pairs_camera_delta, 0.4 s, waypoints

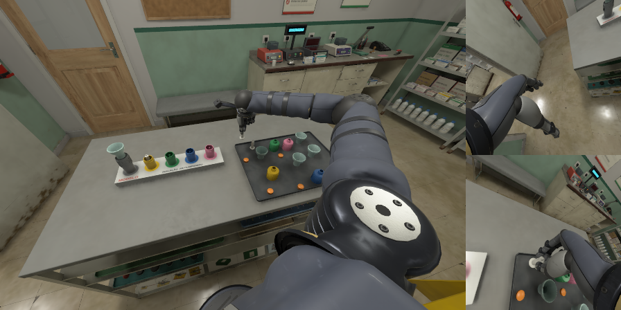R 44 -119 770, 0 71 70, 17 -69 70, 7, tips 15 32 124, 24 53 126, 6 54 125, -10 41 61, -22 40 55. L -578 340 79, 0 71 70, 65 53 -54, 96, tips 15 12 123, 21 -106 124, 4 -106 125, -13 -107 122, -28 -104 102. Base. Head -41 45. Camera 592, 0 -71 -70

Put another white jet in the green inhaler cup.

R: position x=-142 y=+26 z=-41 rotation rx=+0.2 ry=-4.7 rz=-4.2 grip=-7 thumb thumb_x=+1 thumb_y=+5 thumb_z=-1 index index_x=-1 index_y=-3 index_z=-1 middle middle_x=+0 middle_y=-2 middle_z=-1 ring ring_x=+0 ring_y=+0 ring_z=+0 little little_x=+0 little_y=+0 little_z=+0 | L: position x=+0 y=+0 z=+0 | base forward=+0 left=+0 turn_left=+0.0
